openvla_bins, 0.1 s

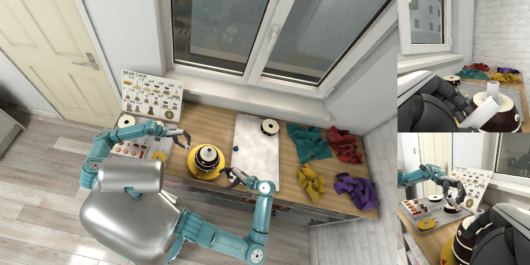R 131 245 1068, -70 45 56, -31 -89 33, 48, tips 15 4 125, 15 90 125, 6 44 74. L -74 72 1194, 51 79 35, -82 57 -9, 15, tips 15 -31 124, 23 -61 125, 6 -61 125. Base. Camera 1263, 7 -49 -87

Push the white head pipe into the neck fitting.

128 128 128 128 128 128 127 128 128 128 128 128 128 128 128 128 141 129 117 111 129 111 1 128 128 128 128 128 128 128 128 128 128 128 128
